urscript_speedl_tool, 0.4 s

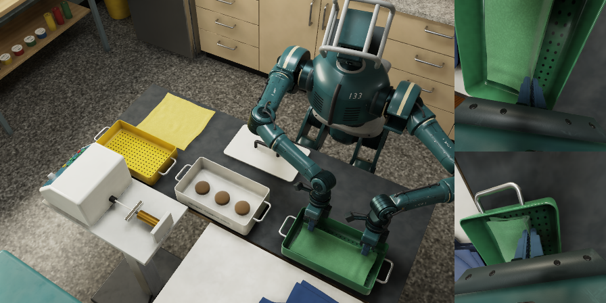R 216 1374 773, -11 97 -20, 49 23 84, 4. L 381 1375 678, -11 97 -19, 50 22 84, 4. Base. Camera 1420, -4 77 63, 100 6 0

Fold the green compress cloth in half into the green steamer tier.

speedl(in_tool([-0.002, 0.025, 0.027, -0.10, 0.01, 0.00]), a=5) # right
rq_move(199) # right
speedl(in_tool([0.000, 0.024, 0.026, -0.11, -0.02, -0.01]), a=5) # left
rq_move(199) # left
set_base([0.000, 0.000, 0.000])
